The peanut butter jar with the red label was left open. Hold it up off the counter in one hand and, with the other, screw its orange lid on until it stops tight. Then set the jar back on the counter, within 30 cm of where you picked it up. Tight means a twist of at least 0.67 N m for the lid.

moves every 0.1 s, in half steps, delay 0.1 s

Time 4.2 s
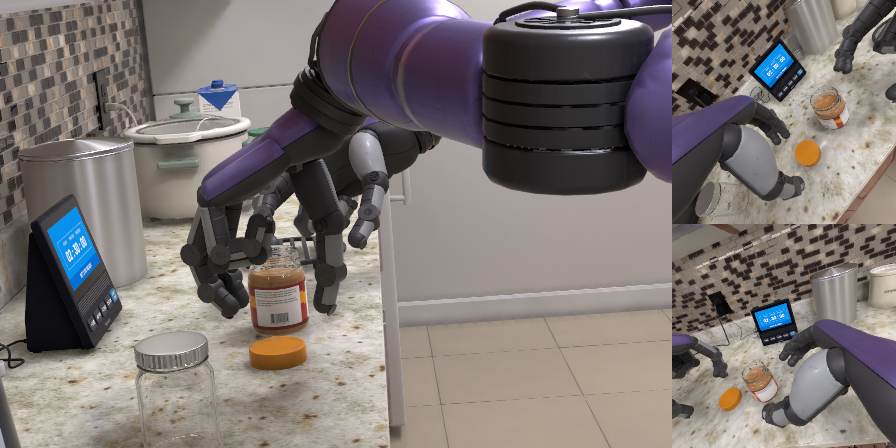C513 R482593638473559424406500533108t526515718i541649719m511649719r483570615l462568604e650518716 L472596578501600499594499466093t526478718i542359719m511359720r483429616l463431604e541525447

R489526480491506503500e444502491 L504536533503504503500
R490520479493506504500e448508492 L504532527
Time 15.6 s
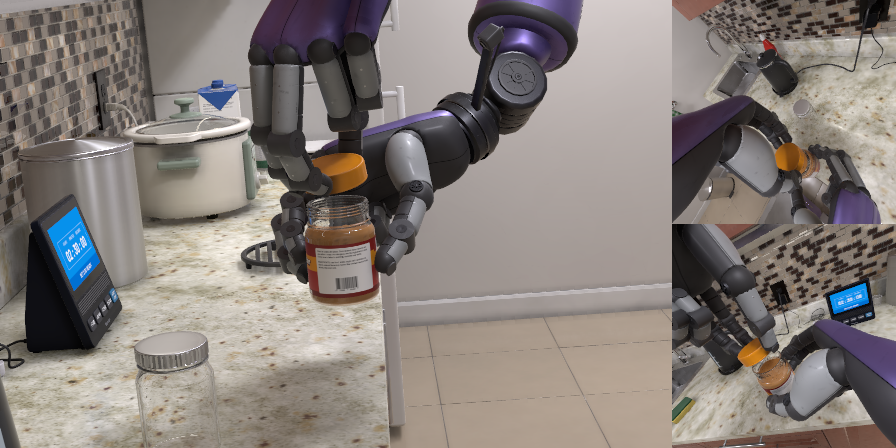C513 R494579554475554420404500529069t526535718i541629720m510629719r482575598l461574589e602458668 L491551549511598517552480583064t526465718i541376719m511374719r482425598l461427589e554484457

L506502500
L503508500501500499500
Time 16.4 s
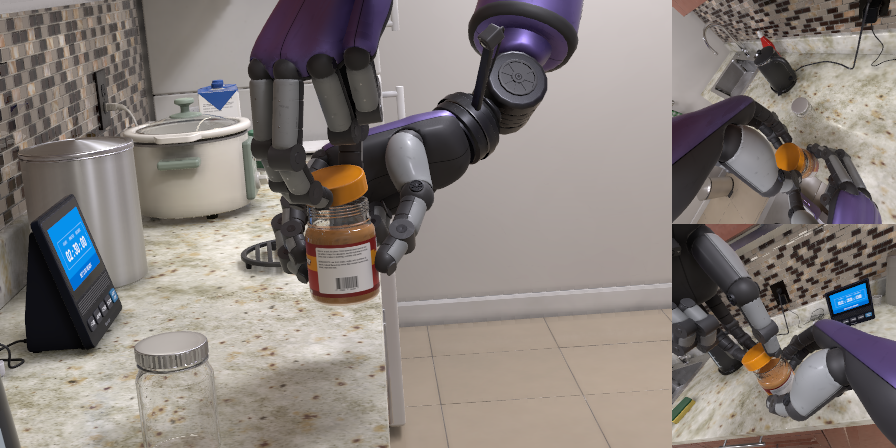C513 R494579554475554420404500530069t526535718i541629720m510629719r482575598l461574589e602458669 L491555549511598518552479583064t526465718i541376719m511374719r482425598l461427589e553486456

L507506504
L510502507
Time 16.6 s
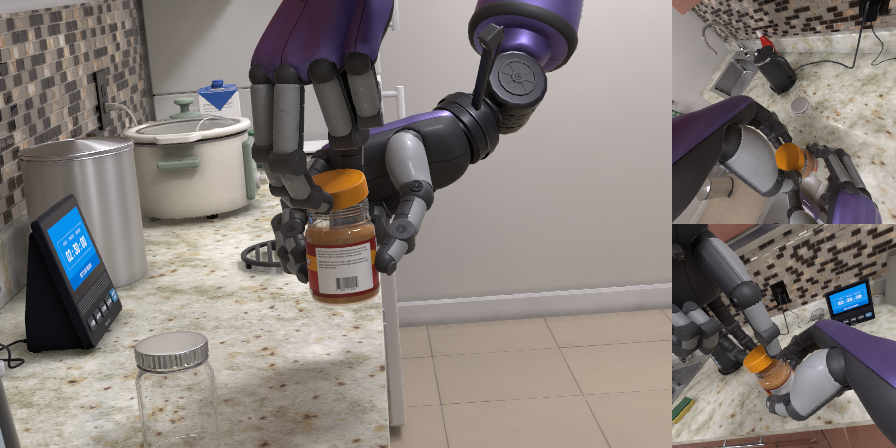C513 R494579554475554420404500529069t526535718i541629720m510629719r482575598l461574589e602458669 L491556550511598518552479583064t526465718i541376719m511374719r482425598l461427589e553487456

L511500509499500501500
L510498510497500503500
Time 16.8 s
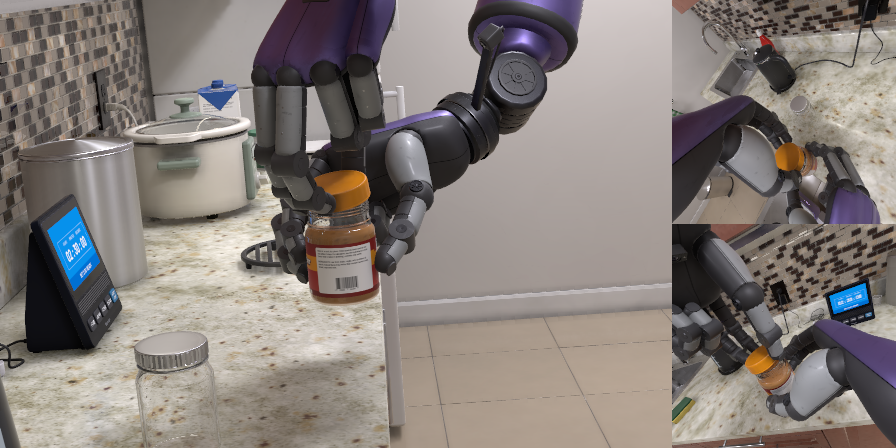C513 R494579554475554420404500529069t526534718i541629719m510629719r482575598l461574589e602458669 L492556551511598517551479583064t527465718i541375719m511374719r482425598l461427589e553487457

L511500511493500504500
L513502510487500507500
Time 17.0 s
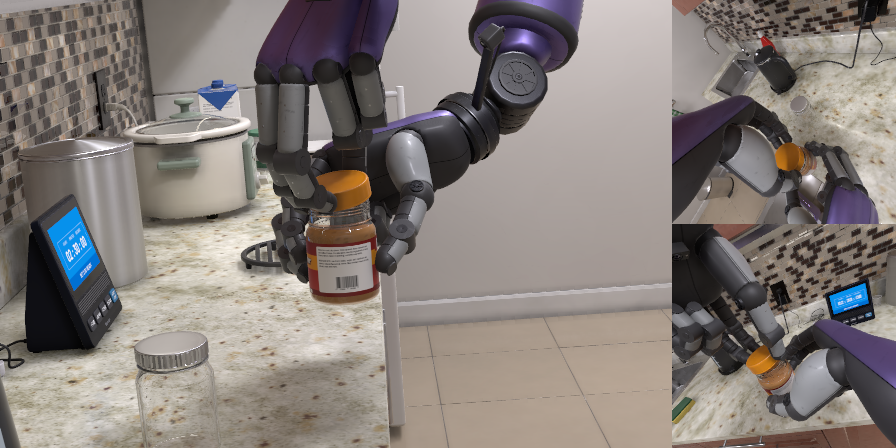C513 R494579554475554420404500530068t525535718i541629719m510629719r482575598l461574589e602458669 L492556551510598516551481584064t527465718i541375719m511374719r482425598l461427589e553487458

L513504510484500510500
L511506509486500511500
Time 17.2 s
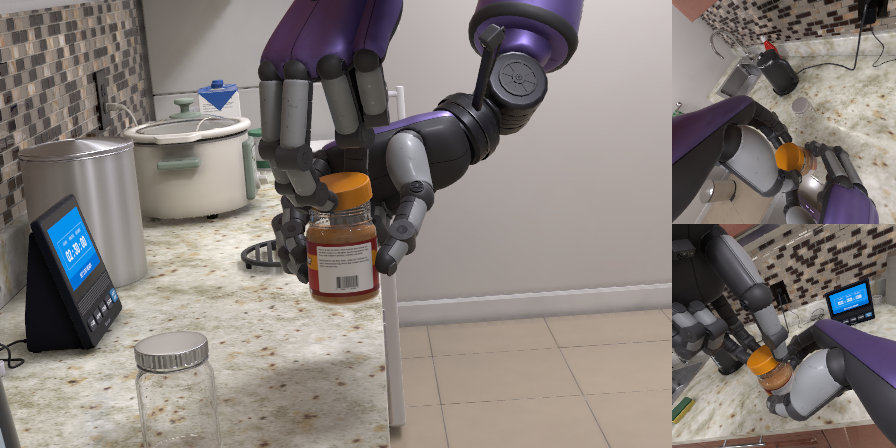C513 R494579554475554420404500529068t525534718i541629719m510629719r482575598l461574589e602458669 L493557552508599511552487584064t527465718i541375719m511374719r482425598l461427589e555487462

L508508506486500511500
L507508502487500510500
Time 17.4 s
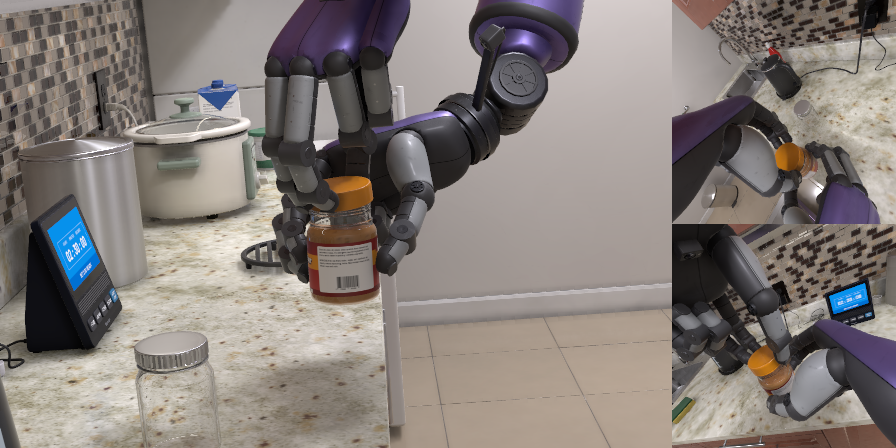C513 R494579554475554420404500529068t525534718i541629719m510629719r482575598l461574589e602458669 L493558552504600506552493585064t527465718i541375719m511374719r482425598l461427589e557487466

L504508499491500506500
L503508497
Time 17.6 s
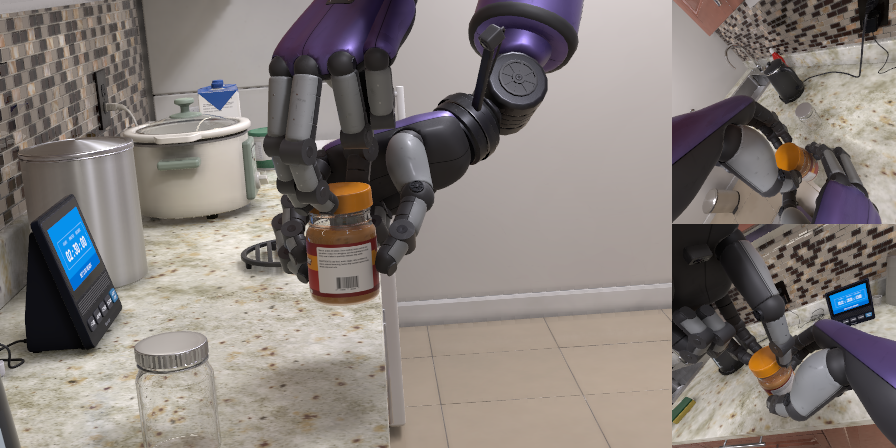C513 R494579554475554420404500529068t525534718i541629719m510629719r482575598l461574589e602458669 L493559552501600501552499585064t527465718i541375719m511374719r482425598l461427589e559487470

L502508493
L503508494
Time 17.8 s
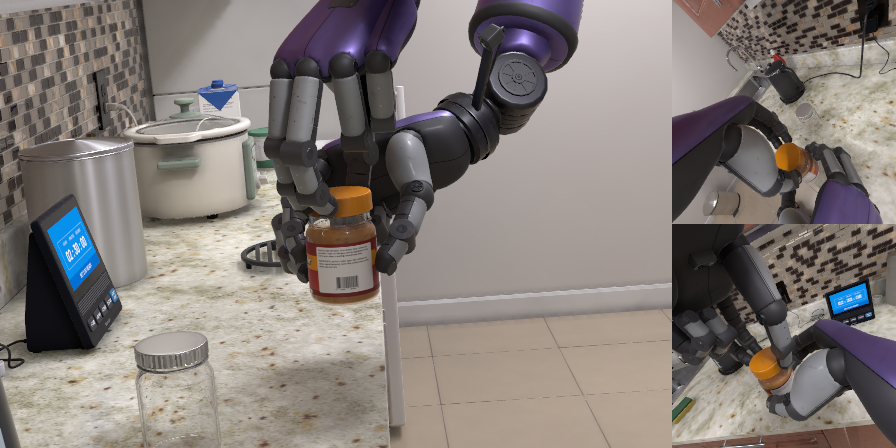C513 R494579554475554420404500529068t525534718i541629719m510629719r482575598l461574589e602458669 L493560552500600500552500585064t527465718i542376719m511374719r482425598l461427589e559488471

hold
L506502500
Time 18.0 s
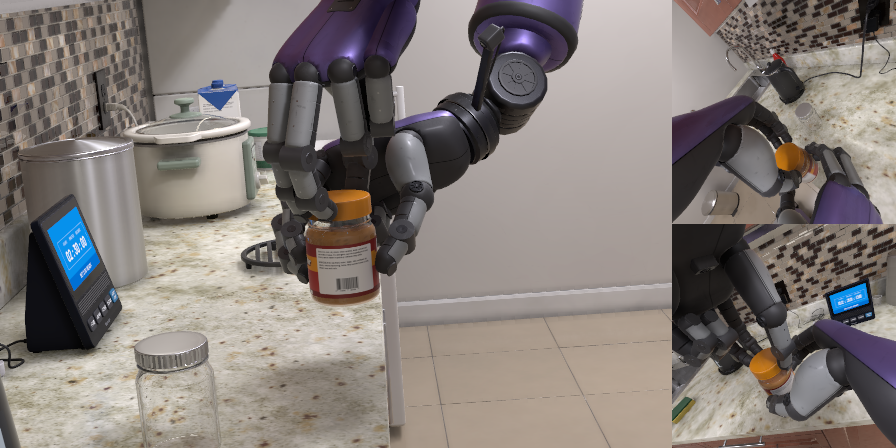C513 R494579554475554420404500529068t525534718i541629720m510629719r482575598l461574589e602458669 L492561552500600501552499585064t527465718i542376719m511374719r482425598l461427589e558488470

hold
hold
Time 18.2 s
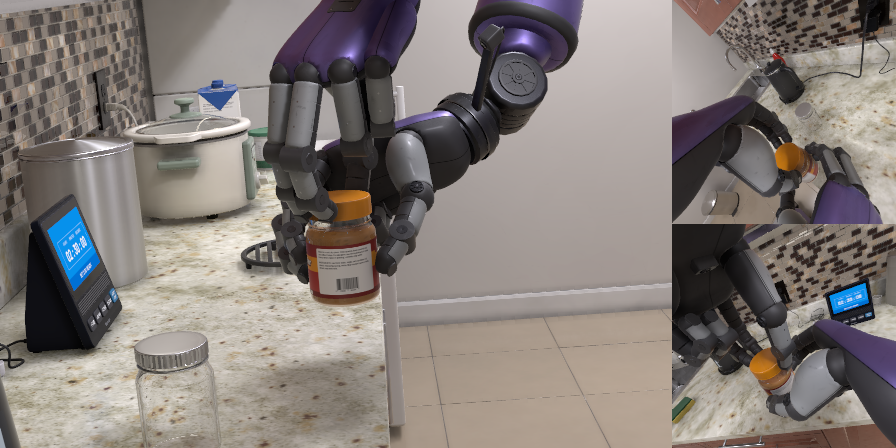C513 R494579554475554420404500529068t525534718i541629720m510629719r482575598l461574589e602458669 L493561552500600501552499585064t527465718i542376719m511374719r482425598l461427589e558488470

hold
R503492500500498500500 L504500499500524500500e490500481
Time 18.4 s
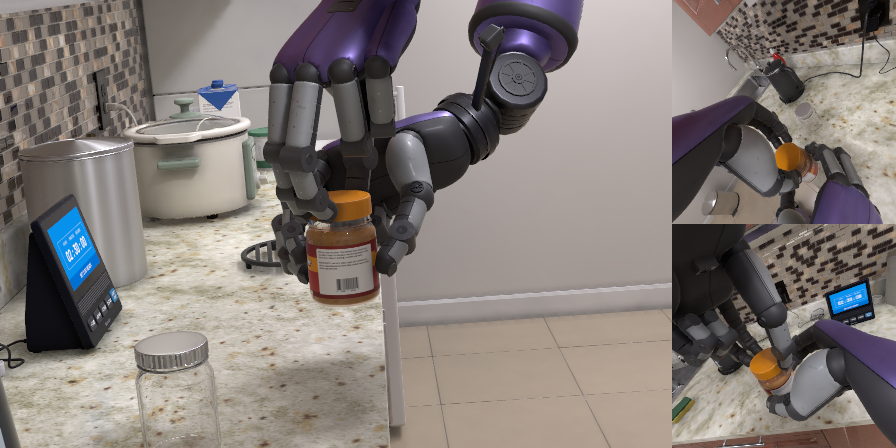C513 R494579554475554420404500529068t525534718i541629720m510629719r482575598l461574589e602458668 L492561552500600501552499585064t527465718i542376719m511374719r482425598l461427589e558488470

R501492501500496500500 L506500500500550500500
R501492499500494500500 L504498499500574500500
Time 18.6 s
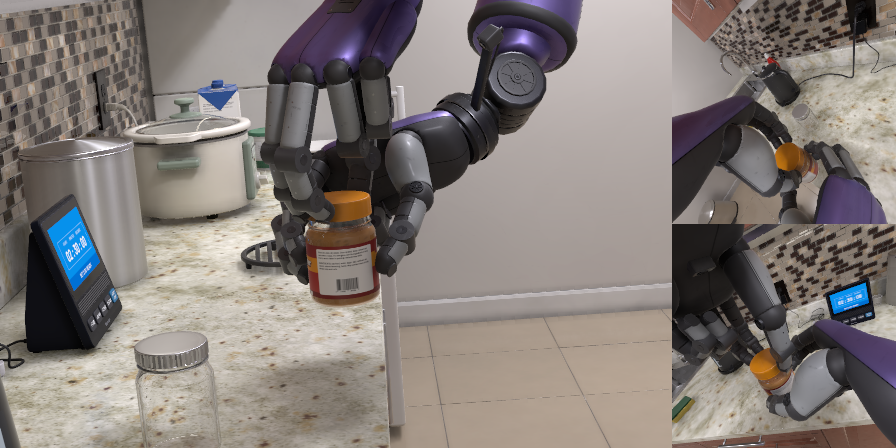C513 R494579554476555420404500529068t525534718i541629720m510629719r482575598l461574589e602458668 L492561552500600500562500578064t527465718i541376719m511374719r482425598l461427589e558487468

R500492500500492500500 L504500499501588499500e460488388
R501494501499490501500 L506500500501598499500
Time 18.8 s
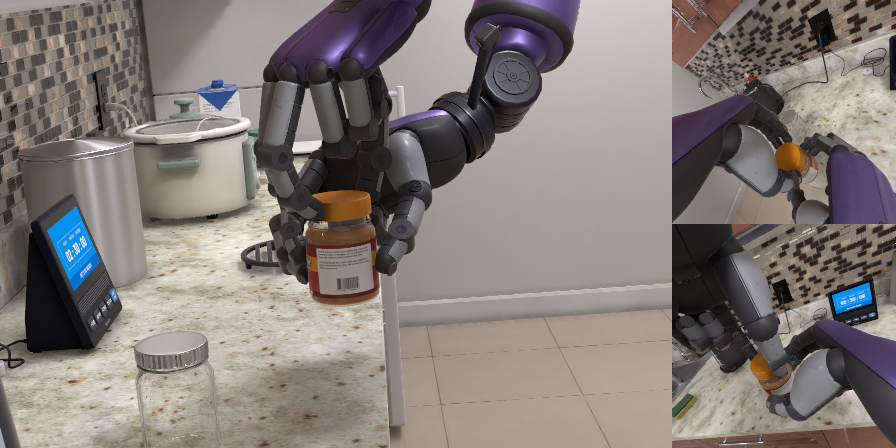C513 R494579554478555419404500526068t525534718i541629720m510629719r482575598l461574589e603459670 L492561552500600499582501557064t527465718i541376719m511374719r482425598l461427589e555483458

R501494504499490501500 L506500500503604497500e455516357
R501492504499492501500 L507500499504600499500
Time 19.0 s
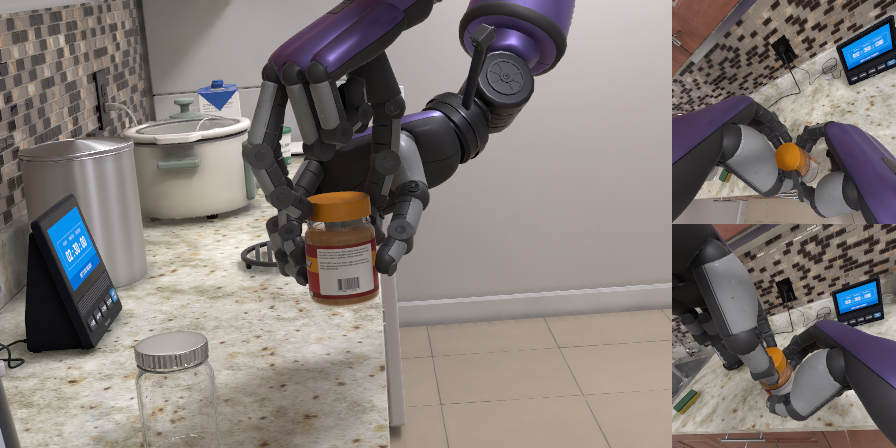C513 R493579554481555418403500522068t525534718i541629720m510629719r482575598l461574589e603462673 L493561552500600498597500522064t527465718i541376719m511374719r482425598l461427589e552481445

R501492501500492500500 L506498497506594497500e461552371
R503494500500494500500 L506500497506586497500e470550389
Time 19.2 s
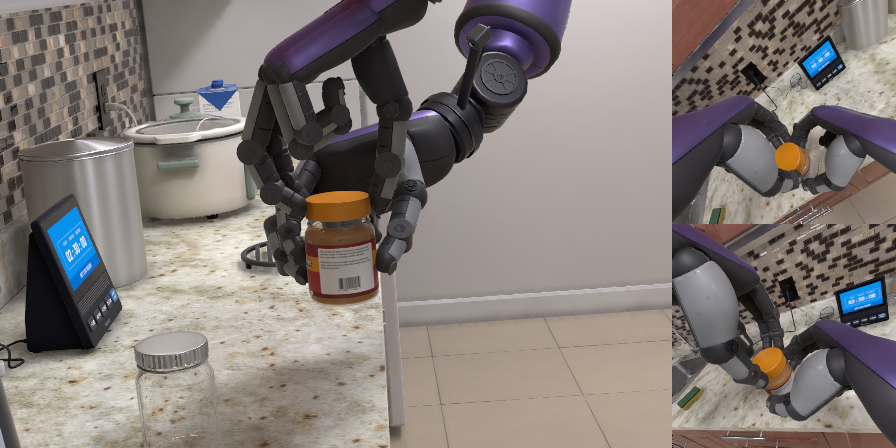C513 R493579554484554418402500519068t525534718i541629719m510629719r482575598l461574589e604465676 L493561552500600497599500485064t527465718i541376719m511374719r482425598l461427589e548482431

R501494504499494501500 L504498499507576499500
R503492503499494501500 L507498499507568499500
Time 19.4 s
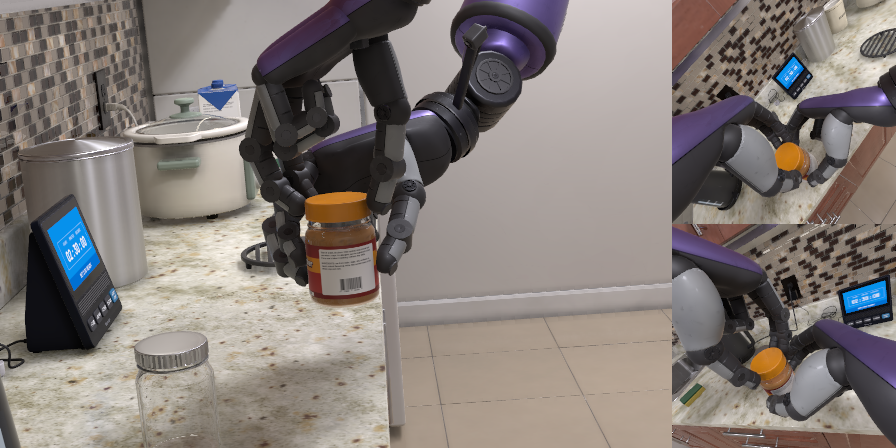C513 R493579554486555418401500517068t525534718i541629720m510629719r482575598l461574589e604467678 L493561552500600497589498455064t527465718i541376719m511374719r482425598l461427589e546485420

R503494503500494500500 L504500499507564499500e474576447
R501494501500496500500 L503500497506560497500
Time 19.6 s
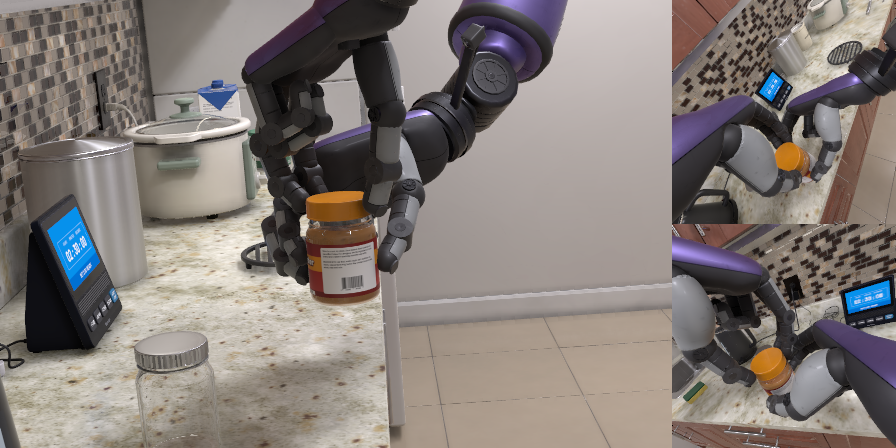C513 R494579554488555417401500515068t525534718i541629719m510629719r482575598l461574589e605469680 L494561552500600497575498434064t527465718i541376719m511374719r482425598l461427589e544490412

R501494501500496500500 L503500497504558499500
R501494501499494501500 L504500499504558499500e479576493
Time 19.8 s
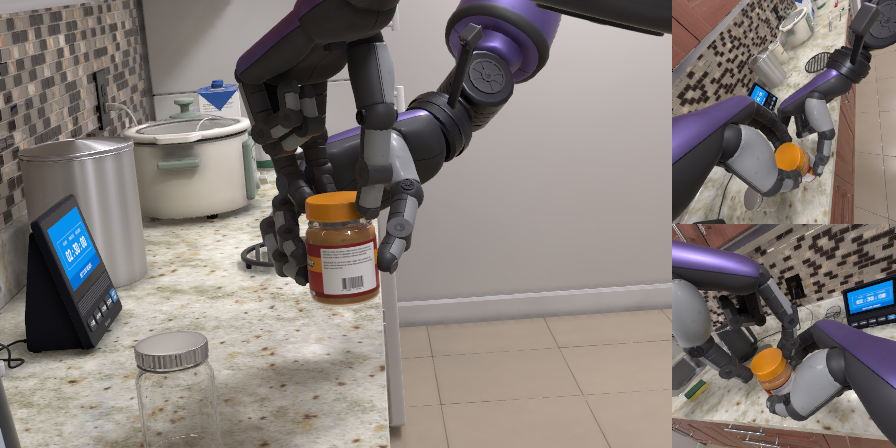C513 R493579554489555417401500513068t525534718i541629720m510629719r482575598l461574589e605471682 L494561552500600498558498419064t527465718i541376719m511374719r482425598l461427589e543495408

R503494500499494501500 L504500499504558499500e483564505
R501494501500494500500 L503498497503558497500
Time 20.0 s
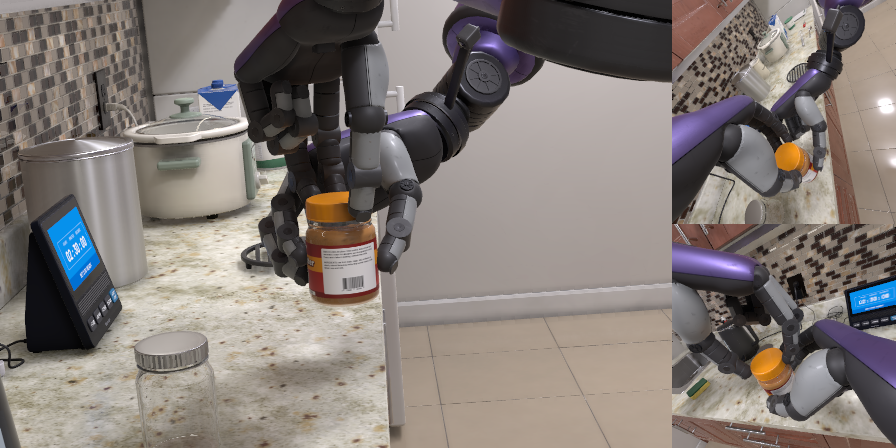C513 R493579554491555417401499511068t525534718i541629720m510629719r482575598l461574589e606473683 L494561552499600498538498408064t527465718i541376719m511374719r482425598l461427589e541501407

Rt506528494i499486497 L503498497503558497500
R503494500499496499500 L504500499503560497500
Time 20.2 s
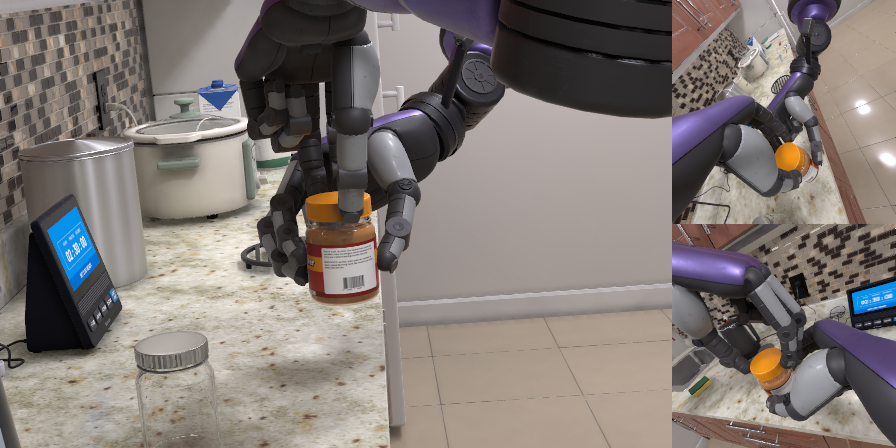C513 R493579554492555417400499509068t525534718i541629719m510629719r482575598l461574589e606475685 L494561552499600499517499401064t527465718i541376719m511374719r482425598l461427589e540506408

R503496500497494500500 L504502499501564499500e489556578
R501496501499494501500 L504500501500564500500i499512498m499514496
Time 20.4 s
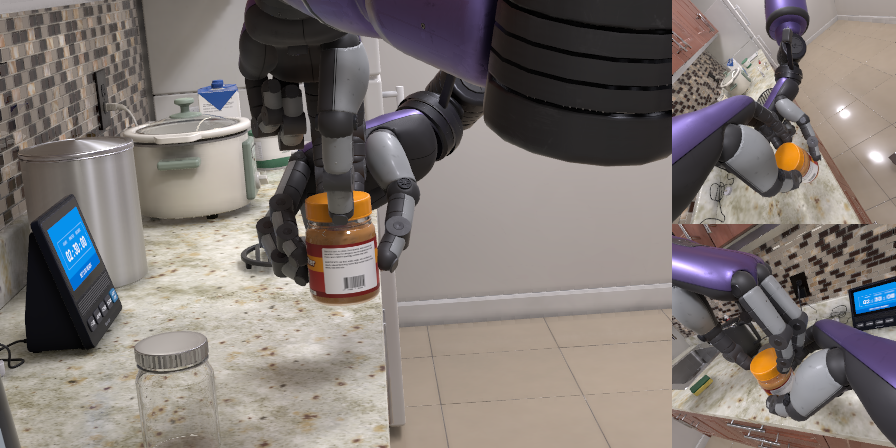C513 R493579554494555416400500507068t526534718i541629719m510629719r482575598l461574589e606478687 L494561551499600500487500401064t527465718i541376719m511374719r482425598l461427589e538515415

R501494501499494501500 L506500503499556499500
L506500500499544499500
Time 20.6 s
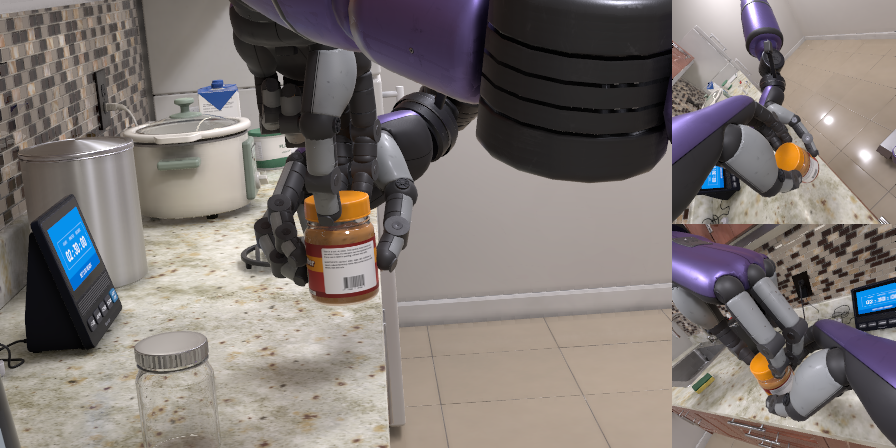C513 R493579554495555416400500505068t526534718i541628719m510628719r482575598l461574589e606480688 L494561552499600501470500405063t527465718i542376719m511374719r482425598l461427589e537516419

L504498501499526499500
Rt504529494i499487498m501488497
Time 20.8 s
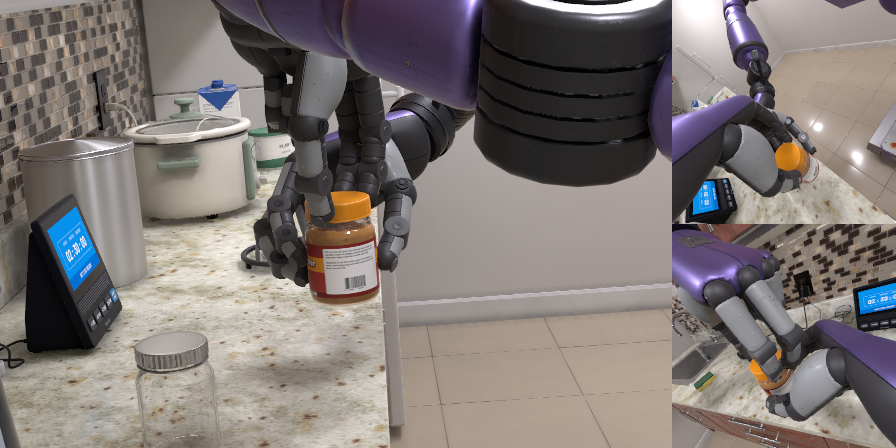C513 R493579555496555416400500504068t526534718i541628719m510628719r482575598l461574589e607482690 L494561551500600501455501411063t527465718i542376719m510374719r482425598l461427589e538518428

hold
L506498500
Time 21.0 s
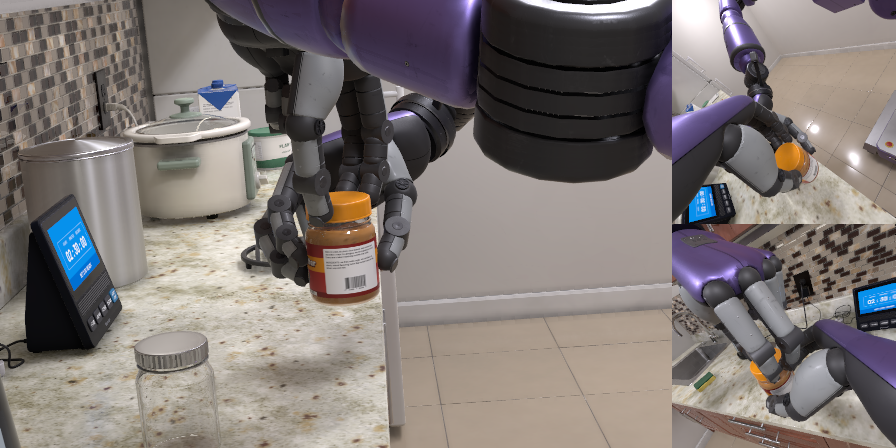C513 R493579554496555416400500504068t526534718i541628719m511629719r482575598l461574589e607482690 L494561551500600500454500411063t527465718i542376719m510374719r482425598l461427589e538518429

Lt501476496i499510498m500512497
L506500500500498500500t500490499i500504500m500505499
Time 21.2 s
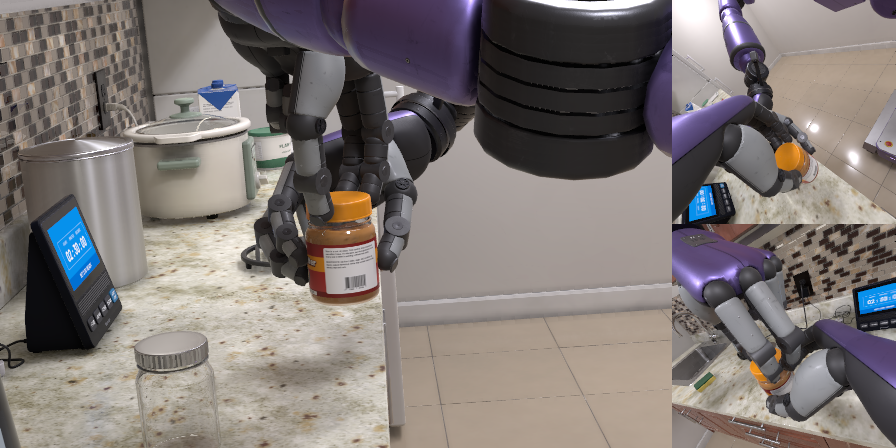C513 R493579554496554416400500504068t526534718i541628719m511629719r482575598l461574589e606482690 L494561551500600500455500411063t527465718i542376719m510374719r482425598l461427589e538517429

L504498499500496500500t500501500i500499500m500499500l500500501
L504498499501494501500t500502500i500498500m500498500l500500501
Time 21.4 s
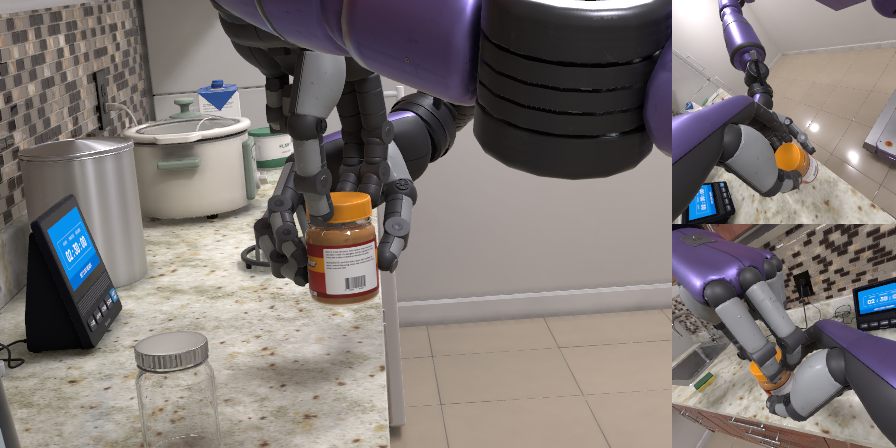C513 R493579554496554416400500504068t525534718i541628719m511629719r482575598l461574589e606482690 L494561551500600499456499410066t526466718i542375720m510373719r482425598l461427589e538517429

L503498500501492501500t500502500i500497500m500497500l501500500
L503500500501480499500t501503500i500496500m500497500l501500500e500506486
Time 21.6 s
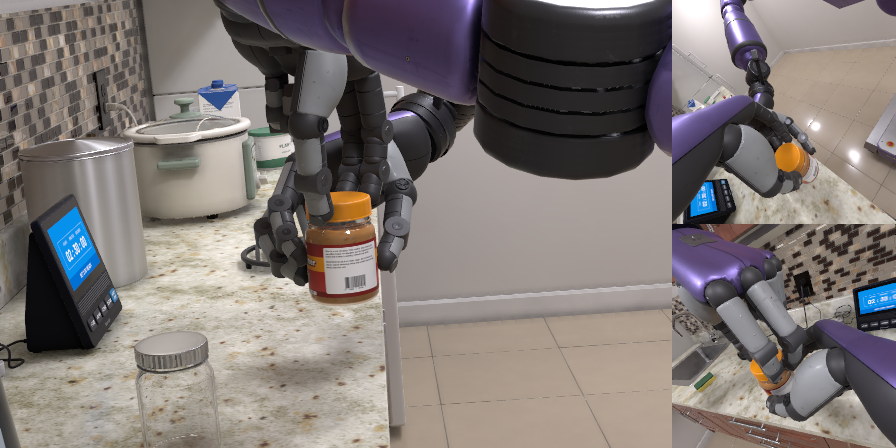C513 R493579554496554416400500504068t526534718i541629719m511629719r482575598l461574589e606482690 L494561551499600499458499409068t526467718i542374720m510372719r482425598l461427590e538517428

L504498501501464499500t501508500i500490500m500492500r500502506l502503504
L504496499501448501500t500507500l501501506e499480442
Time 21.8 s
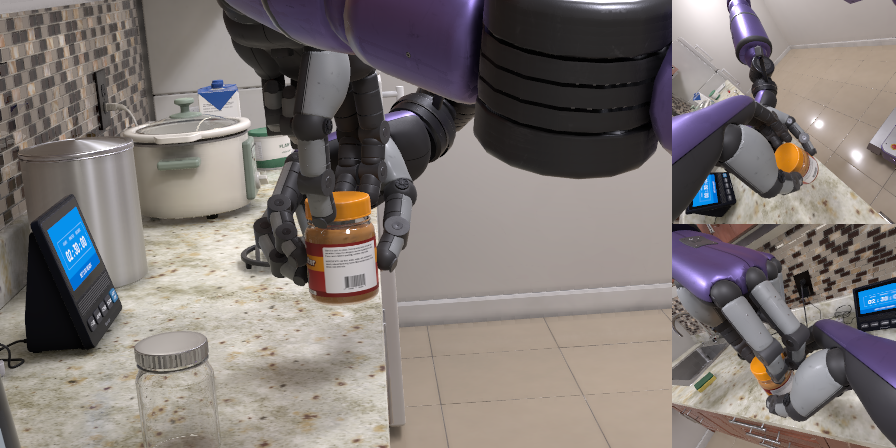C513 R493579554496554416400500504068t526534718i541629719m511629719r482575598l461574589e606483690 L494562552500600499467499406073t527470718i542371720m510369720r482425598l461427590e538516425

L504492499503438503500t500502500r501505507l501501507
R506494500 L504492499504434501500r501502509l500501504e506464438
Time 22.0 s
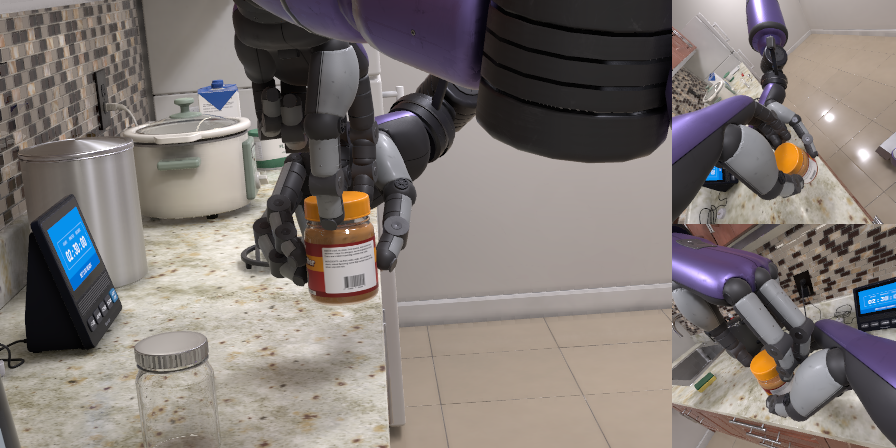C513 R493579554496554416400500504068t526534718i541629719m511629719r482575598l461574589e607483690 L494562552500600497487497401085t527475718i542364720m510364720r482427604l461429595e538513419

R504494501500500500500 L503492500504438501500t500498500r500501508l500501503
L503494500504442501500i499500500r499499506l501500503
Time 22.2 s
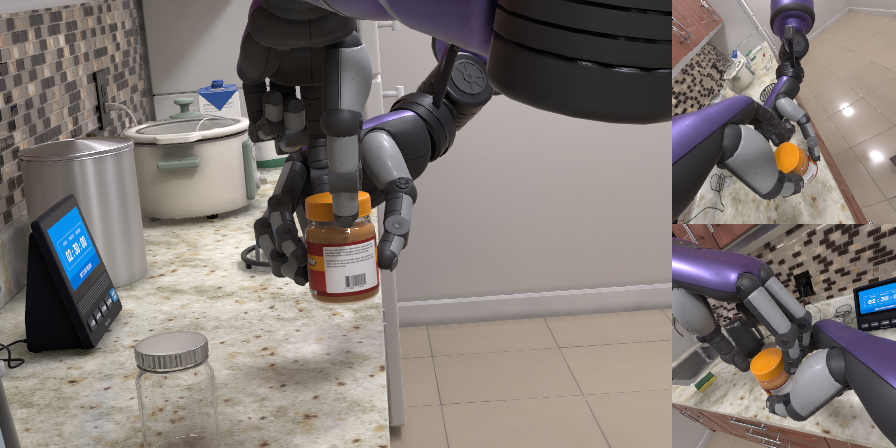C513 R493579554497554416400500504068t526534718i541629719m511629719r482575598l461574589e607483690 L494561552500600498513498401084t527473718i542363720m510363720r483430610l461430598e539507411

L503496500504442501500m501500500r500500504l501500503
L503496500503442503500r500500503l501500503e514452500
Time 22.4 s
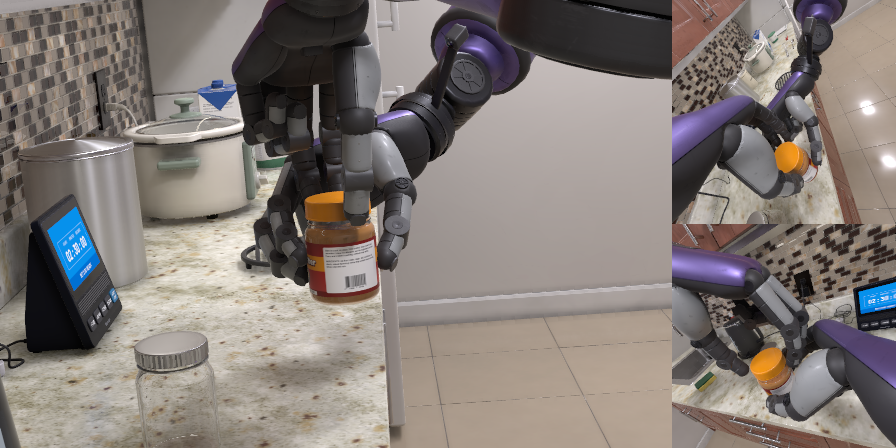C513 R493579554497554416400500504068t526534718i541629719m511629719r482575598l461574589e607484690 L494561552501600499539499408083t527473718i541363720m511364719r483430614l462430600e542498406

L501496499500442503500l500501502
L501496501499442501500m499498500l501501502
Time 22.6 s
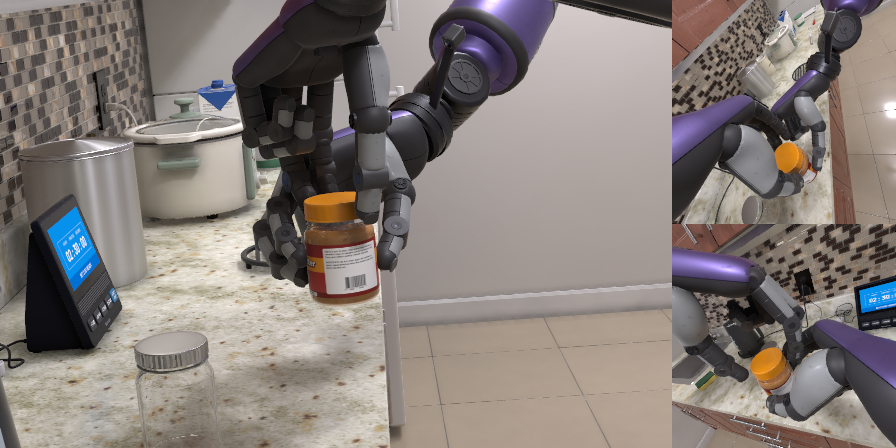C513 R493579554498554416400501503068t526534718i541629719m511629719r482575598l461574589e607484691 L494561552500600500554500416082t527473718i541363720m512365719r483430615l462430602e543494405

L501498501499440501500m499498500
L503498500497438500500l501501502e504486555
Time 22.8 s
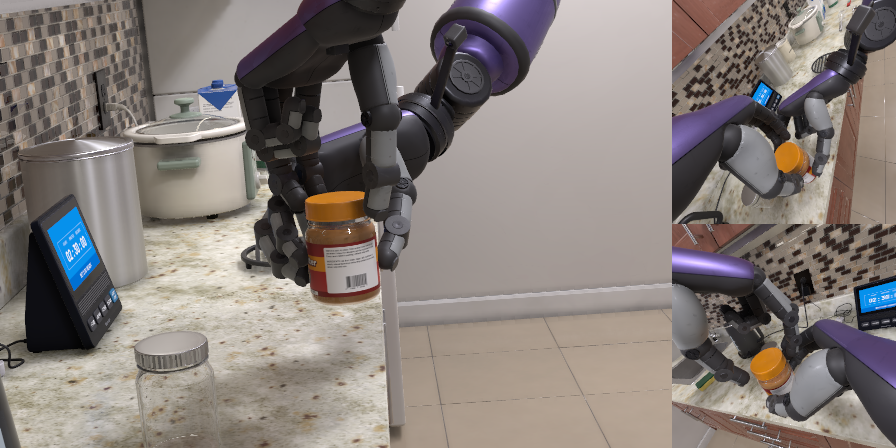C513 R493579554497554416400501504068t526534718i541629719m511629719r482575598l461574589e607484691 L493561552501600501572500430083t527473718i541363720m511363719r483430616l462431603e546487407

L504498501496440501500e494512562
L504498501496450501500
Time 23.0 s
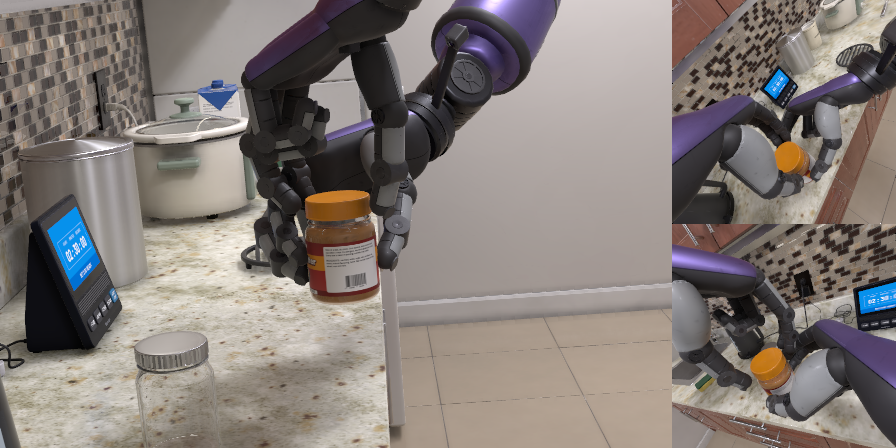C513 R493579554497554416400500504068t526534718i541629719m511629719r482575598l461574589e607483690 L493561552501600502586500450083t527473718i541363720m511363719r483430616l463431604e547483411

L504498501496466501500t500495500i500505500m500505500
L504498501494486500500
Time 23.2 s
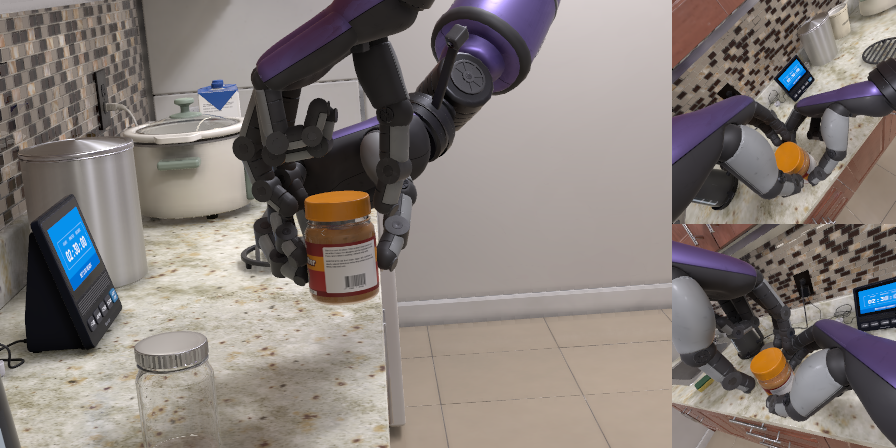C513 R493579554497554416400500504068t526534718i541629719m511629719r482575598l461574589e607483690 L493561552500600502594500466083t527473718i541364720m511363719r483430616l463432604e547483416

L504498501494498500500t499495500i500505500m500505500
Lt499496500i500505500m500505500
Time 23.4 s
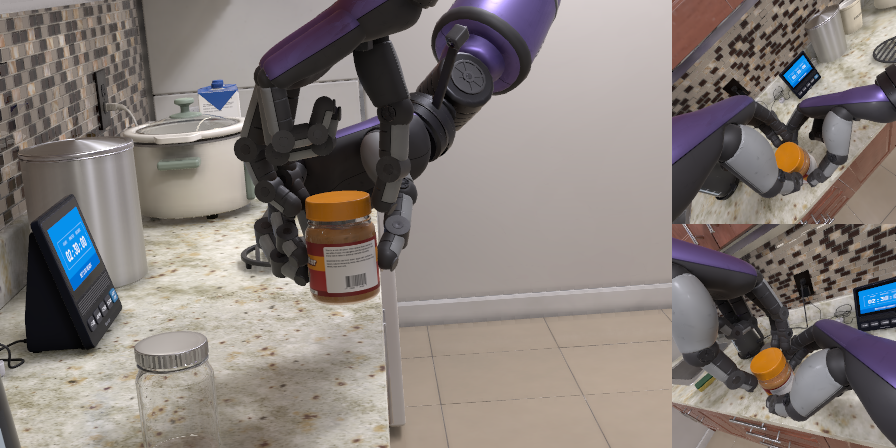C513 R493579554497554416400500504068t526534718i541629719m511629719r482575598l461574589e607483690 L493561552500600500595500470075t527469718i541368720m511367719r483430616l463432604e548481419

Lt500496500i500505500m500505500
Lt500496500i500505500m500505500
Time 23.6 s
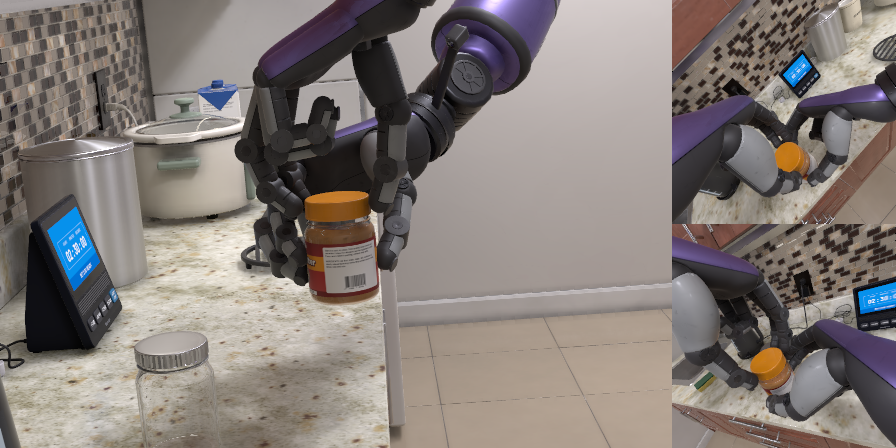C513 R493579554497554416400500504068t526534718i541629719m511629719r482575598l461574589e607483690 L493561552500600500595499470068t526466718i541372720m511371719r483430616l463432604e548481420

Lt500501500i500506500m501500500
L504498499t500496499i500502499m500502499
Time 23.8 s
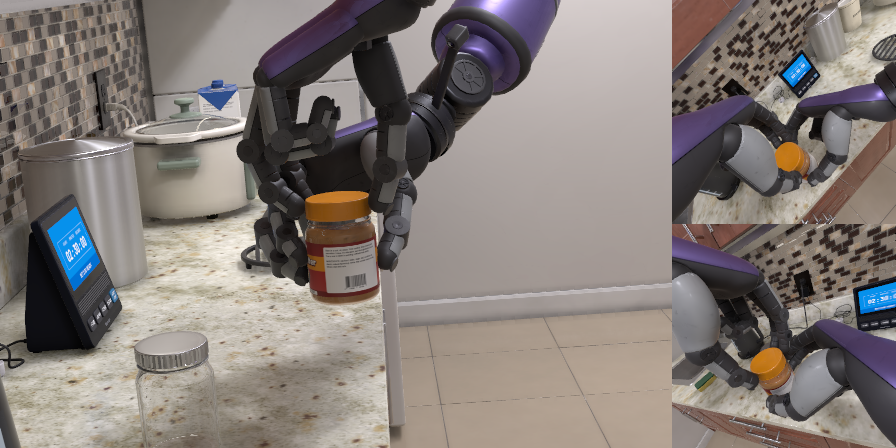C513 R493579554497554416400500504068t526534718i541629719m511629719r482575598l461574589e607483690 L493561552500600499595500469067t526466718i541373720m511372720r483430616l463432604e548481420

Lt501485497i500506498m500507498r500499496l500500497
Lt502475495i499510498m499511497r500500495l501499495
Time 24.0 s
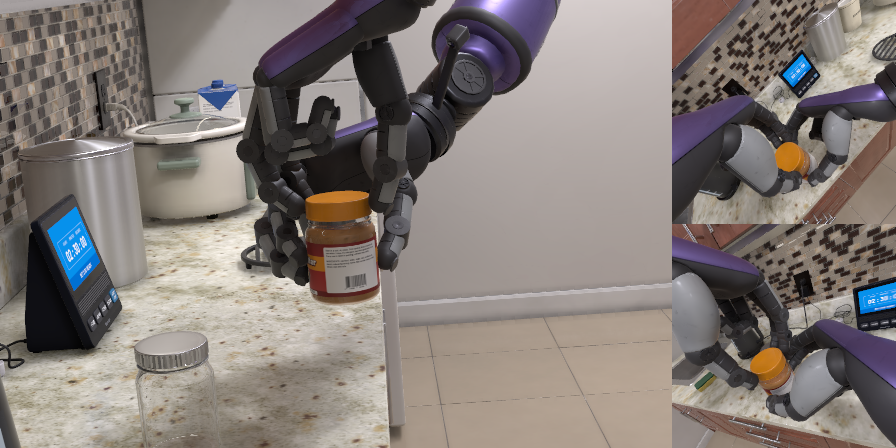C513 R493579554496554416400500504068t526534718i541629719m511629719r482575598l461574589e607483690 L493561552500600499595500469066t526466718i541374719m511372719r483430616l463432604e548481420

Lt502473495i499513498m500513497r500500495
Li498514498m500514497r500500495l501499496
